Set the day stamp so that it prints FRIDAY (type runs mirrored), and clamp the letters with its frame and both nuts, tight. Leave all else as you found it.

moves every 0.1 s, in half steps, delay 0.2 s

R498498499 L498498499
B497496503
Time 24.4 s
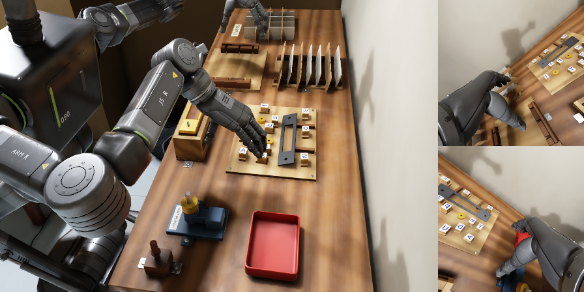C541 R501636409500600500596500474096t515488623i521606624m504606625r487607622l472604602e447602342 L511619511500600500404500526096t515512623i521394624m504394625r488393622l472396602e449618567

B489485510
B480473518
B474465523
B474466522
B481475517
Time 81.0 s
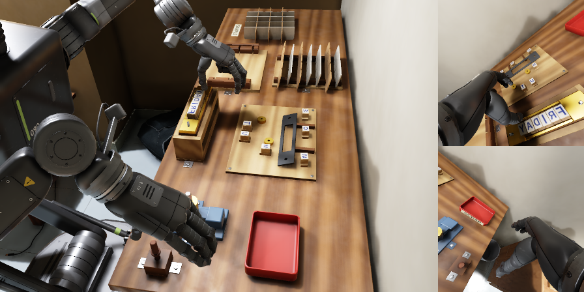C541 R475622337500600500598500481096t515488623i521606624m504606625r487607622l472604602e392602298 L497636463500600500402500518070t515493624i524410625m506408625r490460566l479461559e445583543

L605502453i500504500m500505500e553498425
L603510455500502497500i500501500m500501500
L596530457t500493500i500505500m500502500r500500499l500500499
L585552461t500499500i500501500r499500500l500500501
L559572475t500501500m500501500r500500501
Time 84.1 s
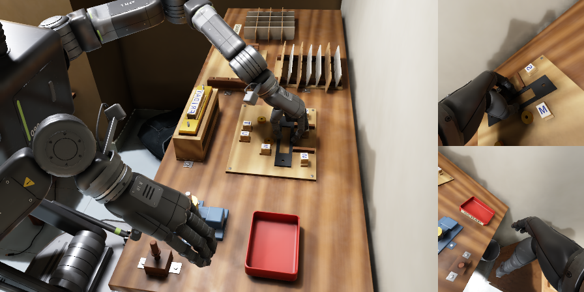C541 R475622337500600500598500481096t515488623i521606624m504606625r487607622l472604602e392602298 L536663444500600500402500519019t515472624i524438625m506438625r490460567l479461560e467595512

L477410507t500495500i500505500m500505500
L456406510t500495500i500505500m500505500
L433416516t500495500i500506500m500505500
L414438521t500495500m500504500
L402458523t500495500e462472554
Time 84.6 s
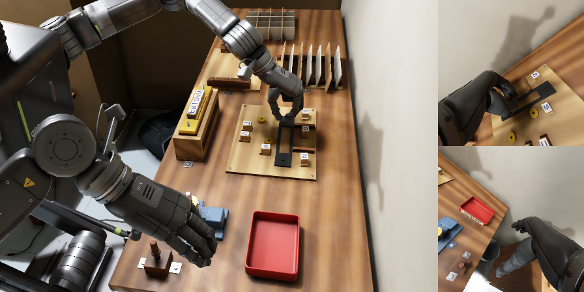C541 R475622337500600500598500481096t515488623i521606624m504606625r487607622l472604602e392603298 L532645445500600500402500519005t515465624i524445626m506446625r490460567l479461560e464586516

L395480526t500495500e462482554
L393490524t500497499i499502499m500502499r500500499e461486551
L390498525t500492497i499504498m500504498r500500498l500500498e463494550
L390500525t501489496i498506498m499506497r500500497l501500497e465498544
L390498525t500496499i500502499m500502499r500500497e464498545
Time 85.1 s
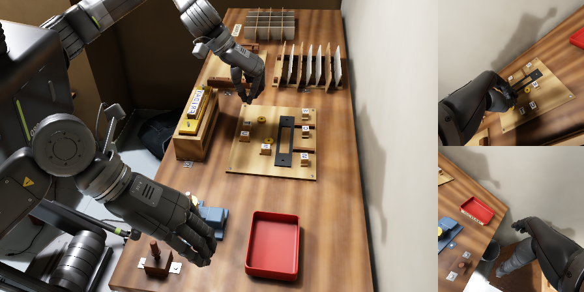C541 R475622337500600500598500481096t515488623i521606624m504606625r487607622l472604602e392603298 L505635451501600500402501519000t515460625i524450625m506450625r490460566l479461560e453579532

L394502523r500500497l501499497e467498538
L407506520m500501499r500500497
L428512516
L458514510r500499498l500500499
L483514505
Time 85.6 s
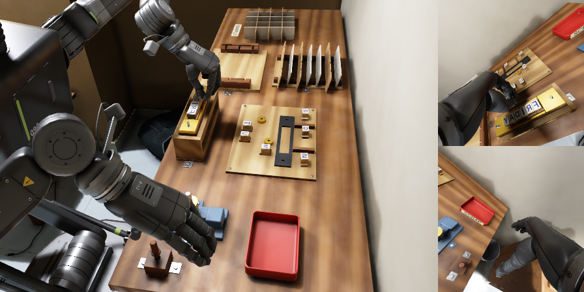C541 R475622337500600500598500481096t515488623i521606624m504606625r487607622l472604602e392602298 L480636457501600500402501519000t515459624i524450625m507450625r490460562l479460556e445580541

hold
L497504500
hold
hold
hold
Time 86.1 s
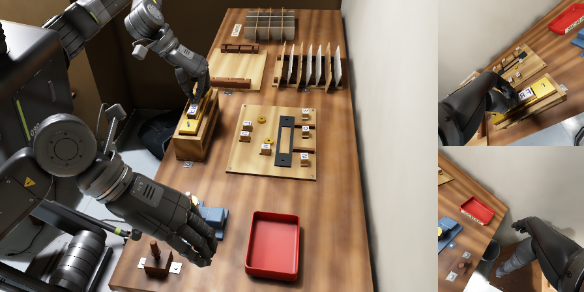C541 R475622337500600500598500481096t515488623i521606624m504606625r487607622l472604602e392602298 L477638458500600500402500519000t515459624i524450625m506450625r490459560l479460555e445581542

L500494500t500498499i499500500m500500499
L500492500t500508500i501491501m500490501r500500502l500500502
Lt500521501i502479502m501477502r500502503l500501503
Lt500527500i502473500m500474500r500502504l501502503
Lt500521500i500479499m500480499r500501503l501501503
Li498488499l500500502
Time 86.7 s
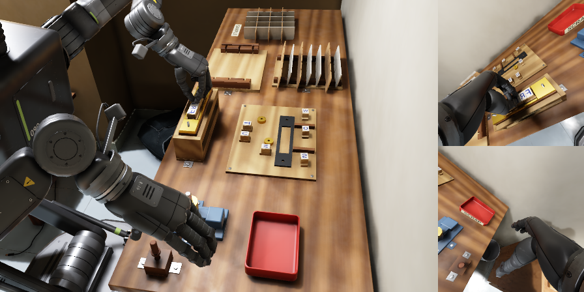C541 R475622337500600500598500481096t515488623i521606624m504606625r487607622l472604602e392602298 L477638458500600500402500519010t515466624i525442626m507440626r490460562l479460556e445580542

Lr500499501
Lr500499501
hold
L507496501t500499500i500501500m500501501
L525496497
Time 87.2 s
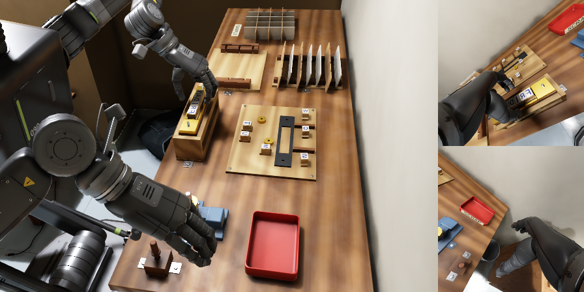C541 R475622337500600500598500481096t515488623i521606624m504606625r487607622l472604602e392602298 L477638458500600500402500519052t515487624i524420626m507420625r490460566l479461559e445580542

L552496490m500501500
L577496485t500499500e523498475
L595496481e528496469
L605498482e531496461
L608498481
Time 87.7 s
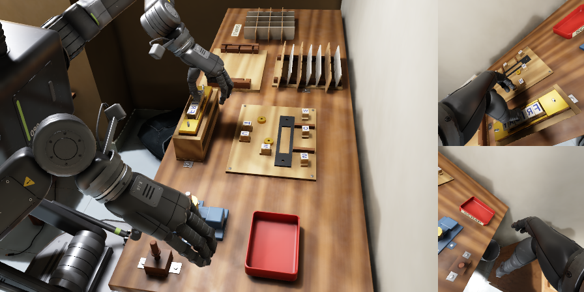C541 R475622337500600500598500481096t515488623i521606624m504606625r487607622l472604602e392603298 L489638455500600500402500519050t515486624i524421626m507421625r490460566l479461560e448580539

L609498480
L606500480
L607506479498500499500e538512446
L603522480e540516445
L593544483e537528445
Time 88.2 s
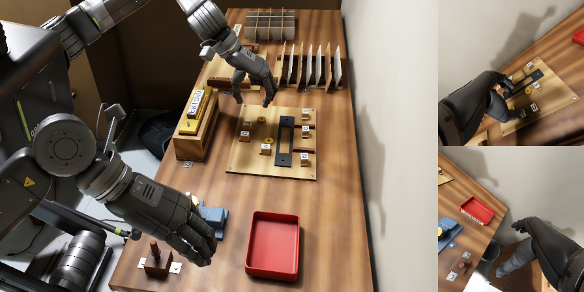C541 R475622337500600500598500481096t515488623i521606624m504606625r487607622l472604602e392603298 L519638449499600500402499519049t515485624i524421626m507421625r490460566l479461560e459582524

L568564488e531540458
L541574494e524540470
L517566498e514534486
L504544501e508522493
L500520500
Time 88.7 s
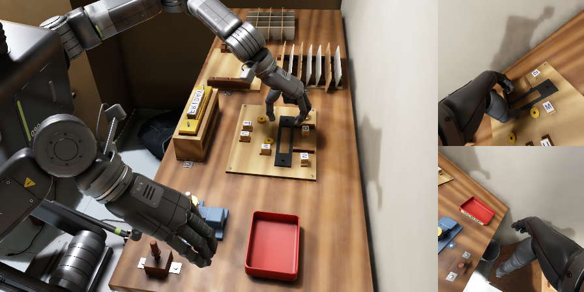C541 R475622337500600500598500481096t515488623i521606624m504606625r487607622l472604602e392602298 L535652446499600500402499519049t515485624i524421626m507421625r490460566l479461560e465588515

L499508502
hold
L499500502
hold
hold
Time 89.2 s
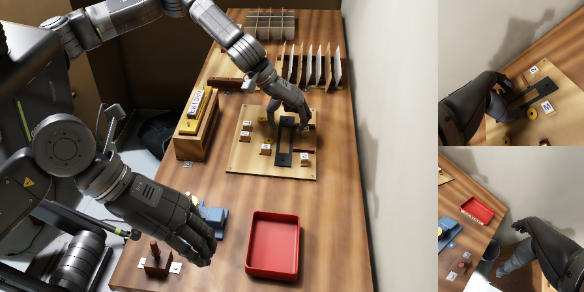C541 R475622337500600500598500481096t515488623i521606624m504606625r487607622l472604602e392603298 L535656446500600500402500519049t515485624i524421626m507421625r490460566l479461560e466591515

hold
L497508500
L497522500
L497532500
L500534500t500497500i500503500m500503500
L499528502t500495500i500505500m500505500
L499518502i500506500
